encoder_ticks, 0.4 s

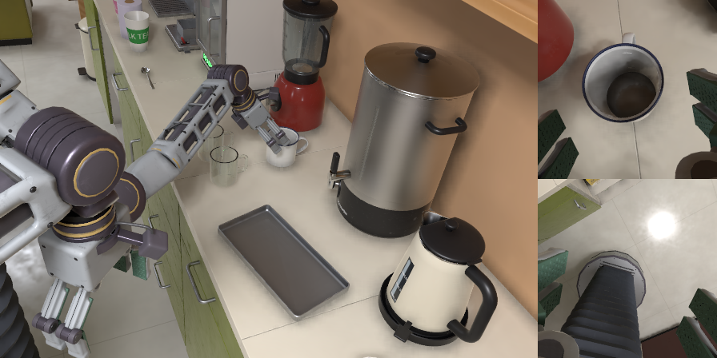R joints 103 23 -86 96 -78 98 -105, 508 13 343, 0 0 -100, 0 -100 0, 112. L joints 46 1 76 96 -27 -77 -33, 440 785 93, 35 44 -83, 79 -62 1, 112. Torso joints 466. Camera 797 -277 873, -24 73 -64, 93 37 8
3215,2306,1072,3144,1166,3159,852,112,2570,2059,2908,3144,1742,1177,1675,112,466

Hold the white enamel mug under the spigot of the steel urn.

3214,2308,1072,3146,1165,3158,852,112,2565,2104,2930,3014,1753,1267,1695,112,467
